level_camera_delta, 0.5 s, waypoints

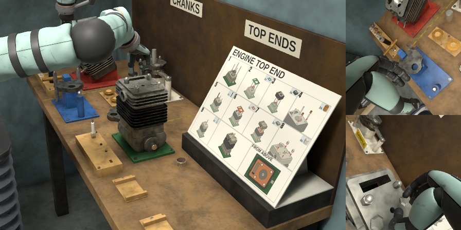R -88 455 1196, 1 100 0, 66 -1 75, 12, tips 14 22 90, 15 57 92, 6 37 62. L -329 430 1403, 19 91 -38, 42 -42 -80, 32, tips 13 -16 105, 20 -61 105, 5 -62 105. Base. Camera 1477, 1 44 90, 100 -2 0

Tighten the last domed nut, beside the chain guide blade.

R469500511500435500501t500500500i500500500m500500500 L500500500500500500501t500500500i500500500m500500500 B500500500
